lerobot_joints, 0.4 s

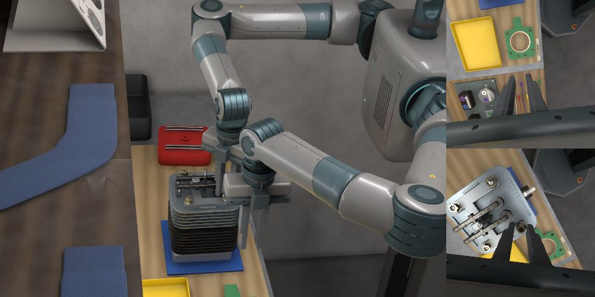R joints 89 10 -97 107 -93 84 -133, 496 51 239, -1 -1 -100, -76 65 0, 25. L joints 110 62 -107 123 -82 86 -32, 496 337 340, 0 0 -100, -100 0 0, 22. Torso joints 895. Base. Camera 796 1455 1394, -16 -80 -58, -99 15 6
{"right_j1.pos": 89.2, "right_j2.pos": 10.3, "right_j3.pos": -97.1, "right_j4.pos": 106.6, "right_j5.pos": -92.6, "right_j6.pos": 83.6, "right_j7.pos": -133.4, "right_grip.pos": 20, "left_j1.pos": 110.2, "left_j2.pos": 62.3, "left_j3.pos": -107.0, "left_j4.pos": 122.5, "left_j5.pos": -82.1, "left_j6.pos": 85.9, "left_j7.pos": -31.7, "left_grip.pos": 17, "t1.pos": 895.5, "forward.pos": 0.0, "left.pos": 0.0, "turn_left.pos": 0.0}

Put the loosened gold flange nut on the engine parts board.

{"right_j1.pos": 88.4, "right_j2.pos": 10.8, "right_j3.pos": -95.8, "right_j4.pos": 106.7, "right_j5.pos": -92.8, "right_j6.pos": 84.5, "right_j7.pos": -71.2, "right_grip.pos": 20, "left_j1.pos": 110.5, "left_j2.pos": 62.3, "left_j3.pos": -106.9, "left_j4.pos": 122.5, "left_j5.pos": -81.8, "left_j6.pos": 86.1, "left_j7.pos": -31.7, "left_grip.pos": 17, "t1.pos": 893.3, "forward.pos": 0.0, "left.pos": 0.0, "turn_left.pos": 0.0}
